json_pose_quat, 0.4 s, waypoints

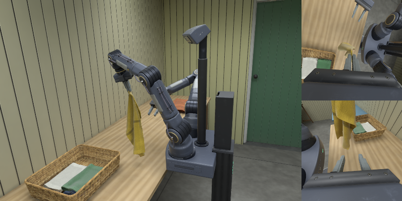R 362 -152 1067, 17 83 -53, 98 -20 0, 43. L 409 86 1307, -20 -24 -95, -96 -12 23, 3. Base. Camera -235 1261 1612, 38 -88 -28, -92 -38 -5
{"right": {"position": [0.362, -0.152, 1.067], "rotation": [0.304, -0.678, -0.553, -0.375], "gripper": 0.043}, "left": {"position": [0.409, 0.086, 1.307], "rotation": [0.159, 0.748, -0.644, 0.004], "gripper": 0.003}, "base": [0.000, 0.000, 0.000]}

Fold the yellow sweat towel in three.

{"right": {"position": [0.364, -0.154, 1.065], "rotation": [0.306, -0.678, -0.553, -0.375]}, "left": {"position": [0.412, 0.084, 1.306], "rotation": [0.160, 0.748, -0.644, 0.002]}, "base": [0.089, -0.041, -0.002]}
